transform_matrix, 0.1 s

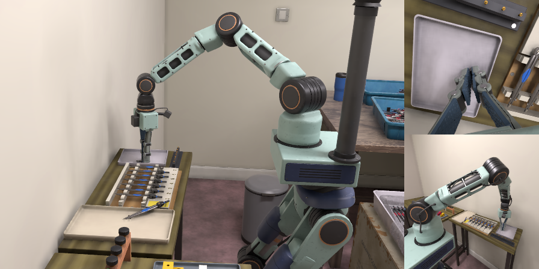R 543 -213 825, 1 0 -100, -51 86 0, 5. Base. Camera 300 1355 1471, 2 -94 -33, -100 -3 4
matrix: -0.859 -0.512 0.007 0.543 -0.512 0.859 0.004 -0.213 -0.008 0.000 -1.000 0.825; gripper: 0.005
base: 0.000 0.000 0.000

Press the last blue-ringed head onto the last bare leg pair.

matrix: -0.860 -0.510 0.006 0.544 -0.510 0.860 0.003 -0.219 -0.006 0.000 -1.000 0.825
